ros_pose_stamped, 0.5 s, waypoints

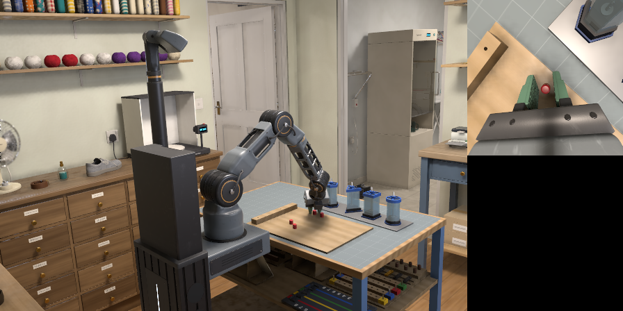R 592 29 32, 37 44 -82, 77 -63 1, 28. Base. Camera -852 -1131 695, 64 74 -22, 75 -66 -6
pose: {position: {x: 0.5923, y: 0.0293, z: 0.0319}, orientation: {x: -0.861, y: -0.410, z: -0.273, w: 0.127}}
gripper: {position: 0.0279}
base: {forward: 0.0000, left: 0.0000, turn_left: 0.000}

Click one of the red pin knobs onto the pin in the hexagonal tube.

pose: {position: {x: 0.5926, y: 0.0296, z: 0.0322}, orientation: {x: -0.861, y: -0.410, z: -0.273, w: 0.126}}
gripper: {position: 0.0000}
base: {forward: -0.0001, left: 0.0000, turn_left: 0.000}
